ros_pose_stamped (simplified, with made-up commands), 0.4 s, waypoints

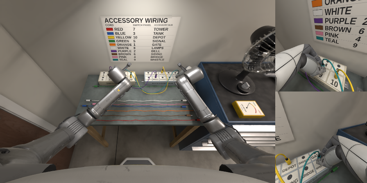R 719 -293 82, 37 35 -86, 70 -72 0, 1, tips 16 39 135, 17 62 136, 7 49 68, -11 46 61. L 718 106 83, 36 -35 -86, -70 -72 0, 0, tips 17 -40 135, 17 -63 136, 7 -48 68, -11 -46 60. Base. Head 0 54. Camera 129 -1 703, 58 0 -81, 0 -100 0
right_pose: {position: {x: 0.7187, y: -0.2934, z: 0.0818}, orientation: {x: -0.894, y: -0.363, z: -0.243, w: 0.096}}
right_gripper: {position: 0.0005}
right_thumb: {thumb_x: 0.0165, thumb_y: 0.0386, thumb_z: 0.1351}
right_index: {index_x: 0.0170, index_y: 0.0619, index_z: 0.1364}
right_middle: {middle_x: 0.0072, middle_y: 0.0486, middle_z: 0.0684}
right_ring: {ring_x: -0.0107, ring_y: 0.0460, ring_z: 0.0611}
left_pose: {position: {x: 0.7182, y: 0.1064, z: 0.0833}, orientation: {x: 0.895, y: -0.363, z: 0.242, w: 0.099}}
left_gripper: {position: 0.0000}
left_thumb: {thumb_x: 0.0167, thumb_y: -0.0400, thumb_z: 0.1348}
left_index: {index_x: 0.0169, index_y: -0.0633, index_z: 0.1358}
left_middle: {middle_x: 0.0075, middle_y: -0.0482, middle_z: 0.0684}
left_ring: {ring_x: -0.0111, ring_y: -0.0464, ring_z: 0.0604}
base: {forward: 0.0000, left: 0.0000, turn_left: 0.000}
head: {pan: 0.002, tilt: 0.949}

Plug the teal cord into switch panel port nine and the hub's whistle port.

right_pose: {position: {x: 0.7184, y: -0.2934, z: 0.0791}, orientation: {x: -0.894, y: -0.363, z: -0.244, w: 0.096}}
right_gripper: {position: 0.0000}
right_thumb: {thumb_x: 0.0180, thumb_y: 0.0521, thumb_z: 0.1306}
right_index: {index_x: 0.0195, index_y: 0.0484, index_z: 0.1319}
right_middle: {middle_x: 0.0072, middle_y: 0.0486, middle_z: 0.0686}
right_ring: {ring_x: -0.0107, ring_y: 0.0460, ring_z: 0.0612}
left_pose: {position: {x: 0.7178, y: 0.1067, z: 0.0797}, orientation: {x: 0.895, y: -0.363, z: 0.241, w: 0.099}}
left_gripper: {position: 0.0006}
left_thumb: {thumb_x: 0.0178, thumb_y: -0.0536, thumb_z: 0.1303}
left_index: {index_x: 0.0189, index_y: -0.0504, index_z: 0.1313}
left_middle: {middle_x: 0.0073, middle_y: -0.0488, middle_z: 0.0677}
left_ring: {ring_x: -0.0111, ring_y: -0.0459, ring_z: 0.0607}
base: {forward: 0.0000, left: -0.0001, turn_left: 0.000}
head: {pan: 0.004, tilt: 0.948}
